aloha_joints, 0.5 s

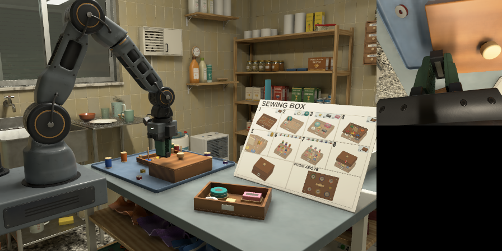R joints 9 17 124 0 39 -107, 420 -56 105, 0 0 -100, 99 15 0, 17. Torso joints 540. Base. Camera -229 -947 381, 64 75 -17, 76 -65 -2
[0.155, 0.296, 2.171, 0.002, 0.674, -1.873, 0.18, 0.540, 0.000, 0.000, 0.000]

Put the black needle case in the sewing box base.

[0.465, 0.404, 2.007, -0.002, 0.734, -2.288, 0.15, 0.540, 0.000, 0.000, 0.000]
